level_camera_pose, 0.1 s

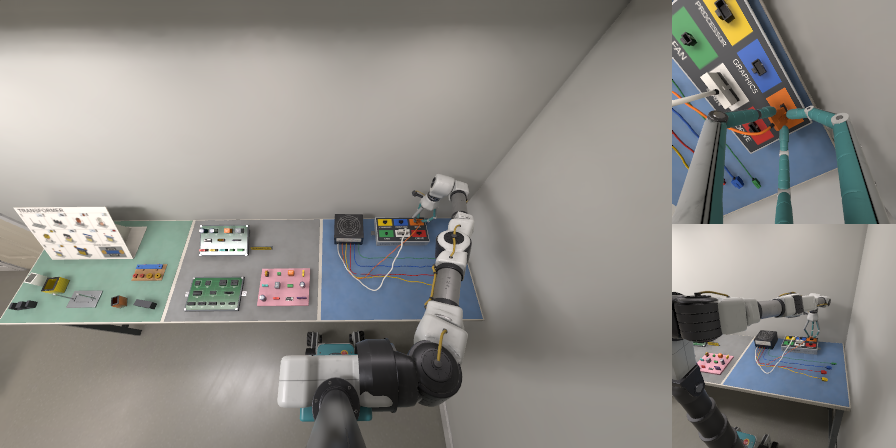R 427 1109 659, -4 100 2, 86 2 51, 22, tips 0 -21 199, 10 6 198, -17 10 199. Base. Camera 1199, 0 87 49, 100 1 0
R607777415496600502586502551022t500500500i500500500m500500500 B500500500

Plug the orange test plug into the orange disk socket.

R607779415496600502586502551007t500506498i499499499m507491497
